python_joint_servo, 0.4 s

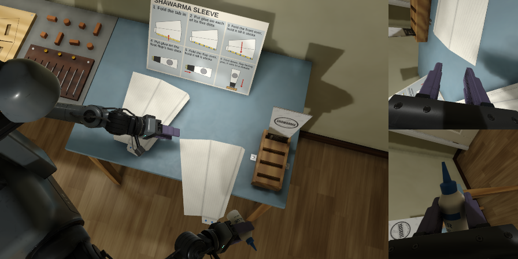R joints -2 74 -58 128 55 -56 -58, 410 -405 915, 78 -32 -54, -61 -14 -78, 39. L joints 5 28 -47 112 -6 -41 114, 449 2 864, 63 -51 -59, -41 43 -81, 40. Torso joints 457. Base. Camera 225 -386 2091, 22 27 -94, 76 -65 0
right.servo_j([-0.034, 1.291, -1.014, 2.233, 0.957, -0.973, -1.013])
right.gripper.move(0.039)
left.servo_j([0.087, 0.494, -0.827, 1.963, -0.107, -0.719, 1.994])
left.gripper.move(0.040)
torso.move(0.457)
base.move(0.000, 0.000, 0.000)

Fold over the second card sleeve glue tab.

right.servo_j([-0.035, 1.294, -1.014, 2.234, 0.956, -0.972, -1.010])
right.gripper.move(0.001)
left.servo_j([0.086, 0.493, -0.828, 1.963, -0.104, -0.719, 1.992])
base.move(-0.007, -0.038, 0.052)
